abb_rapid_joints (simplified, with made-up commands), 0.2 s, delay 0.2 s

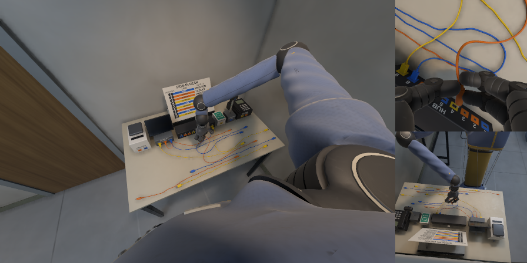R joints 87 44 -122 112 -62 -26 37, 653 -299 117, 15 -13 -98, -47 86 -19, 0, tips 0 -12 158, 15 6 160, -15 13 161. Torso joints 929. Base. Camera 127 -36 937, 56 -23 -79, -38 -92 0
MoveAbsJ [87.4,43.7,-122.3,112.4,-62.3,-25.6,37.5], v10, fine, tool0;
g_MoveTo 0.0;
Set_thumb [0.0,-12.4,158.2];
Set_index [15.2,6.2,159.8];
Set_middle [-15.2,12.6,161.2];
Set_torso [929.3];
Set_base [0.0,0.0,0.0];

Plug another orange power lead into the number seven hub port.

MoveAbsJ [83.3,42.9,-122.7,102.5,-62.0,-25.3,47.2], v300, fine, tool0;
Set_thumb [0.0,4.2,147.8];
Set_index [15.2,-5.3,151.9];
Set_middle [-15.2,-4.9,151.7];
